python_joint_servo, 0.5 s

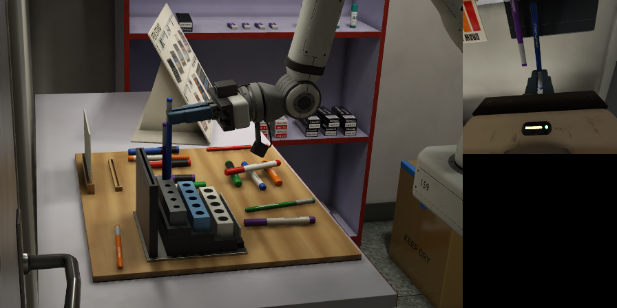R joints 19 35 135 -19 -72 3, 624 -127 223, 99 -2 -14, 3 100 0, 9. Torso joints 554. Base. Camera 865 1089 630, -26 -90 -36, -97 26 4
arm.servo_j([0.339, 0.606, 2.351, -0.328, -1.255, 0.061])
arm.gripper.move(0.009)
torso.move(0.554)
base.move(0.000, 0.000, 0.000)

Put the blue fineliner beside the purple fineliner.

arm.servo_j([0.339, 0.627, 2.346, -0.327, -1.272, 0.055])
arm.gripper.move(0.000)
